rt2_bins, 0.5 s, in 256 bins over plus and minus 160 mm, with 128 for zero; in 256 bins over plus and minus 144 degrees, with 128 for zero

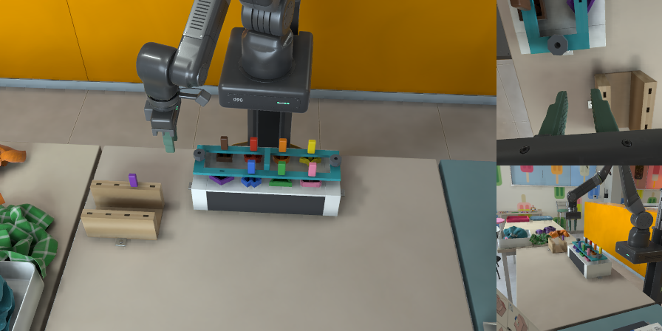R 496 -182 187, 0 1 -100, 100 5 0, 27. Base. Camera 1396 104 1125, -67 -8 -74, -11 99 0

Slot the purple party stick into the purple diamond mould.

0 167 64 101 128 128 128 192 128 128 128
